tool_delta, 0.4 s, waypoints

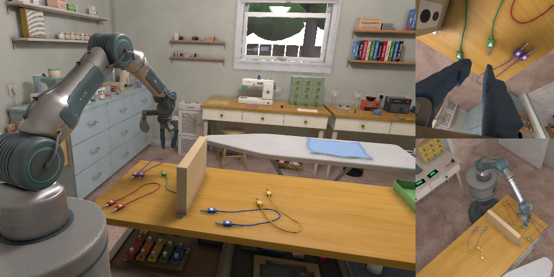R -188 453 1287, -5 97 22, -98 0 -19, 28. Base. Camera 1382, 1 30 95, 100 -4 0

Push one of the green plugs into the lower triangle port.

R467426568502479504500 B500500500
